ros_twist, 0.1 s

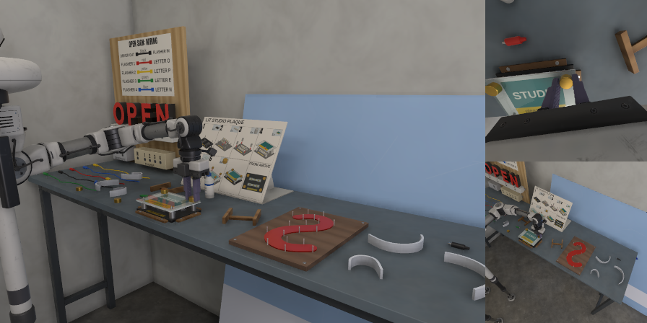R 527 -442 54, 1 0 -100, -20 -98 -1, 24. Base. Camera -462 -1050 406, 90 39 -21, 40 -92 -2

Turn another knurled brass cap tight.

twist: {linear: {x: 0.002, y: -0.004, z: 0.000}, angular: {x: 0.03, y: 0.04, z: -1.21}}
gripper: {position: 0.015}
cmd_vel: {linear: {x: 0.000, y: 0.000}, angular: {z: 0.00}}
